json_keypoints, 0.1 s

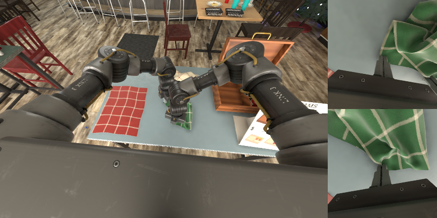R 396 -32 14, 5 0 -100, -25 -97 -1, 2. L 548 38 14, 0 0 -100, -80 -60 0, 0. Base. Head 6 60. Camera 115 6 658, 50 5 -87, 10 -100 0
{"right": {"points": [389.6, -32.2, 134.3, 398.6, -21.8, 14.6, 393.1, -43.0, 14.3]}, "left": {"points": [548.0, 37.2, 133.9, 539.7, 31.5, 13.9, 556.1, 43.8, 13.9]}, "base": [0.0, 0.0, 0.000], "head": [0.098, 1.051]}

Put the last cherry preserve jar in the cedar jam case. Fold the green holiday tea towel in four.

{"right": {"points": [390.1, -32.8, 132.1, 399.2, -21.5, 12.4, 393.1, -44.9, 12.2]}, "left": {"points": [550.7, 40.0, 134.8, 540.8, 33.1, 14.7, 560.8, 48.2, 14.8]}, "head": [0.095, 1.050]}
